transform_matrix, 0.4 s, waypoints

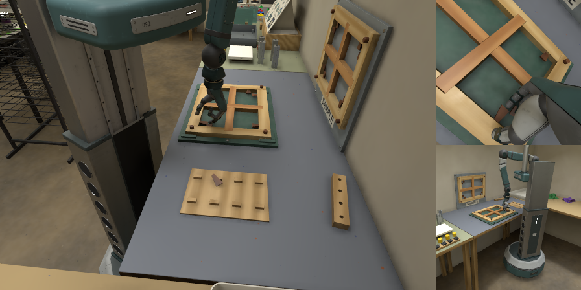R 59 270 846, -53 -29 -80, 70 39 -60, 28, tips 15 17 125, 15 76 125, 6 44 74. Base. Camera 572 -390 1366, -45 65 -62, 82 57 1
matrix: -0.488 0.697 -0.525 0.059 0.873 0.389 -0.295 0.270 -0.001 -0.602 -0.798 0.846; gripper: 0.028; thumb: 0.015 0.017 0.125; index: 0.015 0.076 0.125; middle: 0.006 0.044 0.074
base: 0.000 0.000 0.000

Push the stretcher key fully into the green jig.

matrix: -0.502 0.691 -0.520 0.063 0.865 0.402 -0.300 0.272 0.002 -0.600 -0.800 0.844; thumb: 0.015 0.016 0.124; index: 0.015 0.077 0.125
